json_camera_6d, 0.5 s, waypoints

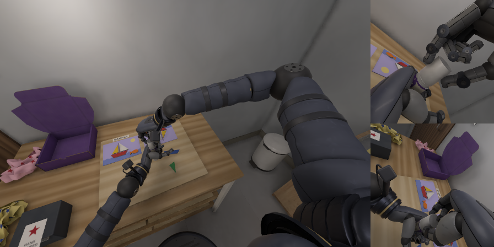R -140 75 544, -3 70 71, -96 -22 18, 10, tips 15 27 124, 15 66 126, 6 37 83, -10 42 59, -22 40 54. L -81 97 615, 88 -29 38, 48 59 -65, 9, tips 15 -12 124, 19 -37 68, 5 -35 67, -9 -32 62, -28 -85 109. Base. Camera 634, 0 -71 -71
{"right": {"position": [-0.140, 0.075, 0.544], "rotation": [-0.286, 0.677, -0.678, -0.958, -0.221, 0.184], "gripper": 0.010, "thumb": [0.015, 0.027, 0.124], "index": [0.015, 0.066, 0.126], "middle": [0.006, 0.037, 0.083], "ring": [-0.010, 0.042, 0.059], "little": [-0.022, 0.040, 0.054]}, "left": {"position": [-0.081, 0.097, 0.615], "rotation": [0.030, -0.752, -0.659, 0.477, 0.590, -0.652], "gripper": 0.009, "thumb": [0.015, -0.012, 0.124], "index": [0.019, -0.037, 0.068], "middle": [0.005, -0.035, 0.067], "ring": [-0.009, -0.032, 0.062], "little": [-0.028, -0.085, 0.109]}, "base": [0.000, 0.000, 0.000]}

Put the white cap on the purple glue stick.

{"right": {"position": [-0.140, 0.082, 0.551], "rotation": [-0.286, 0.678, -0.677, -0.958, -0.220, 0.184], "gripper": 0.000, "thumb": [0.016, 0.031, 0.123], "index": [0.016, 0.062, 0.125], "middle": [0.006, 0.037, 0.084], "ring": [-0.010, 0.042, 0.059], "little": [-0.021, 0.040, 0.054]}, "left": {"position": [-0.082, 0.096, 0.614], "rotation": [0.047, -0.757, -0.652, 0.477, 0.590, -0.651], "gripper": 0.012, "thumb": [0.015, -0.012, 0.124], "index": [0.020, -0.040, 0.064], "middle": [0.005, -0.039, 0.062], "ring": [-0.009, -0.036, 0.057], "little": [-0.028, -0.085, 0.109]}, "base": [0.000, 0.000, 0.000]}
